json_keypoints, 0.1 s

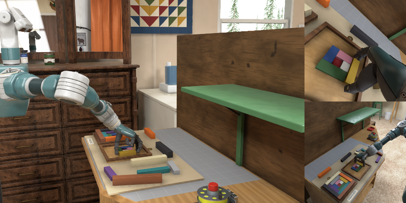R 517 -172 37, 0 1 -100, 100 -1 0, 83, tips 15 -2 124, 24 96 125, 7 96 125, -10 42 57, -22 42 52. Base. Camera 198 -1480 517, 31 93 -19, 95 -32 -1
{"arm": {"points": [516.4, -172.4, 156.9, 465.0, -171.1, 36.9, 568.0, -172.3, 37.0], "thumb": [14.6, -2.2, 124.3], "index": [23.9, 95.6, 125.4], "middle": [6.8, 95.8, 125.4], "ring": [-9.7, 42.1, 56.9], "little": [-21.9, 41.7, 52.0]}, "base": [0.0, 0.0, 0.000]}

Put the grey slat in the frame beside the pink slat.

{"arm": {"points": [518.5, -174.9, 172.4, 465.6, -173.7, 52.3, 571.8, -174.8, 52.5], "thumb": [14.7, -3.6, 124.3], "index": [23.8, 97.5, 125.3], "middle": [6.8, 97.9, 125.4], "ring": [-9.8, 40.7, 61.8], "little": [-21.7, 40.7, 55.6]}}
